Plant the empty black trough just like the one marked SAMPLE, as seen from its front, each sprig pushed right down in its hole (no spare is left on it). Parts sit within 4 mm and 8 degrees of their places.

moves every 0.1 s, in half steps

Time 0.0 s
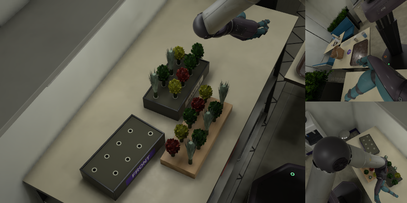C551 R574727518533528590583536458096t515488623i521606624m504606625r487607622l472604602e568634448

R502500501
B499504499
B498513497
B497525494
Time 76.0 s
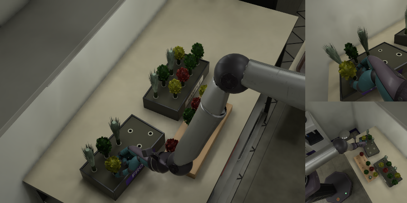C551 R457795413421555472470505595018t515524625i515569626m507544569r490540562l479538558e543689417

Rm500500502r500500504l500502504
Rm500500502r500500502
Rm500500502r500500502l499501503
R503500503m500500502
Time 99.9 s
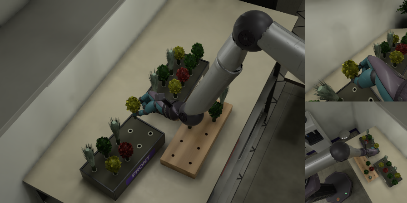C551 R473777459420560496495500600001t515536625i516560626m506544566r490541558l479538553e555669433

hold
hold
R492508490
R481518480
R474530474
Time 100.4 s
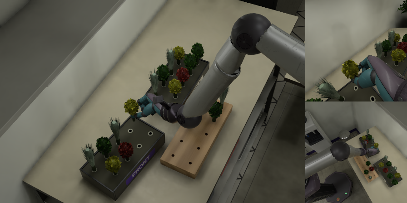C551 R471778457420560496495500600001t515536625i516560626m506544566r490541558l479538553e554671432

R476536477
R483536485
R493534492
R499528496
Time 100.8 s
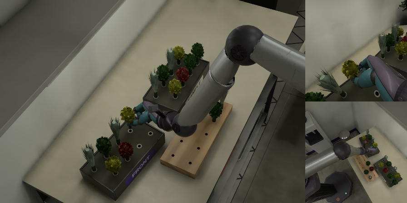C551 R467785454420560496495500600001t515536625i516560626m506544566r490541558l479538553e551678430

R502522499
R504518500
R503514501
R503510501
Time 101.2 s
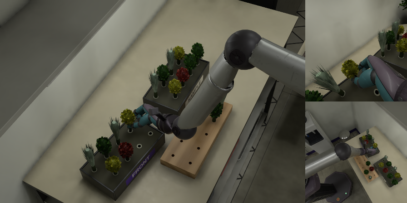C551 R467788454420559496495500600001t516536625i516559626m506544566r490541558l479538553e550681430

hold
R504506499
hold
hold
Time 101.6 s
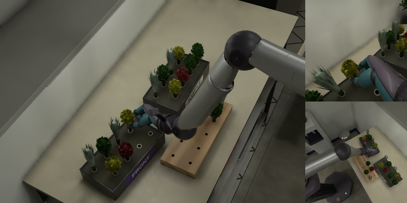C551 R467789454420559496495499600001t517536625i516559625m506544566r490541558l479538553e550682430

R504498499
R504492499
R504490499
R502490499
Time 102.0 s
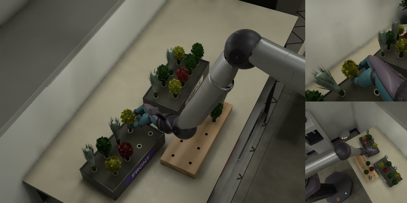C551 R468788454420560496495500600001t516536625i516560626m506544566r490541558l479538553e551681430

hold
hold
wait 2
R503496501
R500496500
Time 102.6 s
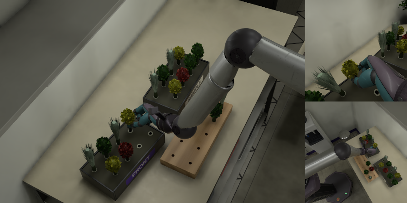C551 R467787454420560496495500600001t516536625i516560626m506544566r490541558l479538553e551680430

hold
R500500500
R502504499
R503506501
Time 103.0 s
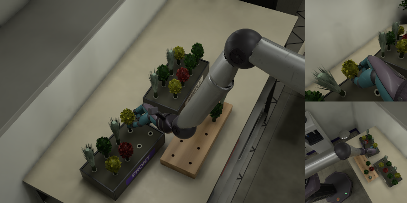C551 R467787454420560496495500600001t516536625i516560626m506544566r490541558l479538553e551680430

R503508501
R503508501
R504508499
hold
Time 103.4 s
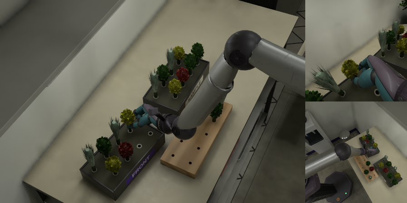C551 R467788454420559496495500600001t516536625i516560626m506544566r490541558l479538553e550682430

hold
hold
R502498499
R502492499
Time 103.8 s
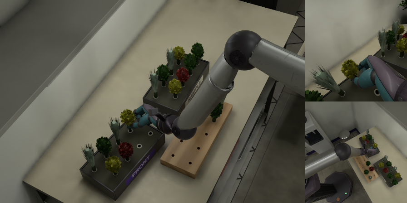C551 R467789454420559496495500600001t516536625i516560626m506544566r490541558l479538553e550682430

R502490499
R502490499
hold
hold
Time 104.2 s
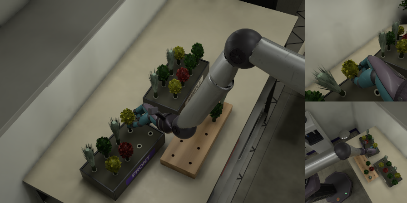C551 R467787454420560496495500600001t516536625i516560626m506544566r490541558l479538553e551680430

hold
R502496499
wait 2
R503498497
R503500497
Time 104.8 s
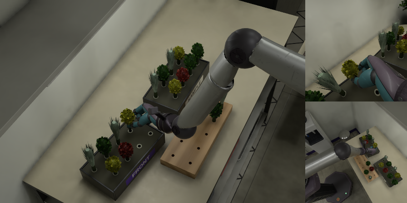C551 R467787454420560496495500600001t516536625i516560626m506544566r490541558l479538553e551680430

R502504499
R503506501
R503508501
R502508499
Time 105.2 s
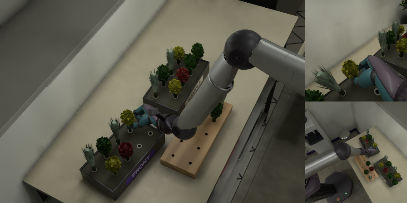C551 R467788454420560496495500600001t516536625i516560626m506544566r490541558l479538553e550681429

R502508499
hold
hold
hold
R503508501
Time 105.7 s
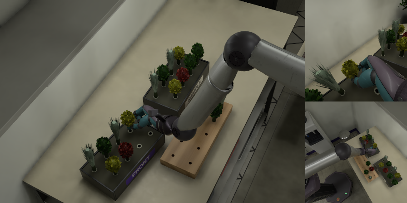C551 R467789454420560496495500600001t516536625i516560626m506544566r490541558l479538553e550682429

R503516501
R503524501
R503524501
hold
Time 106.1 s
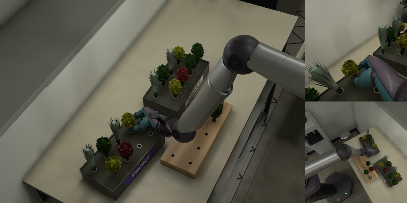C551 R467793454420560496495500600001t516536625i516560626m506544566r490541558l479538553e550686429

hold
hold
R502498499
hold
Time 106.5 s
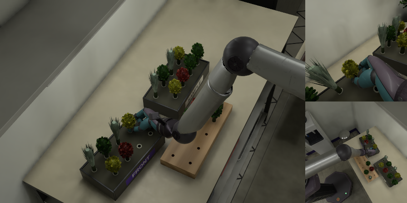C551 R467794454420560496495500600001t516536625i516560626m506544566r490541558l479538553e550686429

hold
hold
Rt500507498i501494498l500500501
Rt500502499i500498499
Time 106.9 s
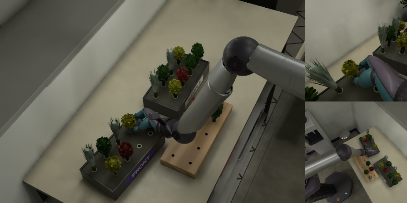C551 R467794454420560496495500600001t516536625i516560626m506544566r490541558l479538554e550686429

Rt500499500i500501500l501500500
Rt500497500i500503500l500500499
Rt500495500i500505500
Rt499488500i499511500m500500502r500500503l500500503
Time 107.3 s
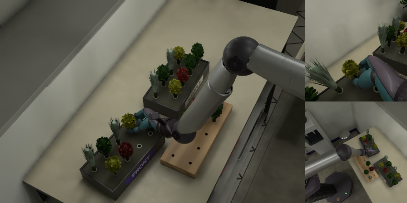C551 R467794454420560496495500600007t516532625i516564625m506544566r490541558l479538553e550686429

Rt499490500i499507500m500501504r500499504
Rt499494500
Rm500500502r500499503l500500502
Ri500499500m500500502
